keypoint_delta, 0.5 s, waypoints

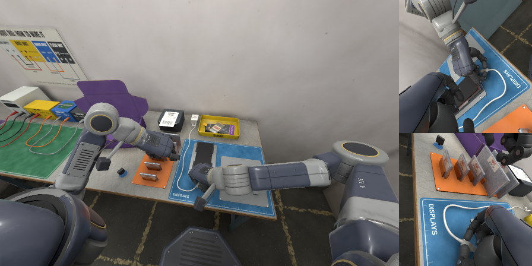R -6 536 203, -6 100 -5, -69 0 73, 1, tips 18 35 106, 19 57 108, 7 45 63, -10 42 56, -22 42 51. L -123 426 259, 3 98 20, -99 0 15, 18, tips 17 -24 107, 17 -70 108, 7 -43 75, -9 -40 66, -22 -39 60. Base. Camera 554, 0 74 67, 100 0 0

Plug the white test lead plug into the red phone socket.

R505501511498500498497500481t500505497i501495497m500500500r500500500l501499501 L500500500496500501505500499t500500500i500500500m500500500r500500500l500500500 B500500500
